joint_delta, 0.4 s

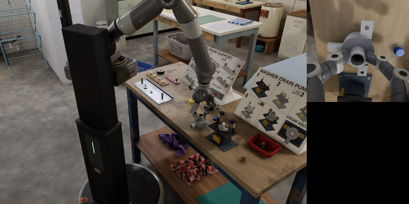R joints 80 47 15 115 -38 26 -25, 244 -436 66, 0 0 -100, 92 -38 0, 25, tips 0 -26 175, 30 119 162, 0 22 177, -30 118 163. Torso joints 924. Base. Camera -867 -898 866, 70 49 -51, 56 -83 -2

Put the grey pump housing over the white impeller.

R518462522511510534473484t500524491i500490507m500467485r500492506
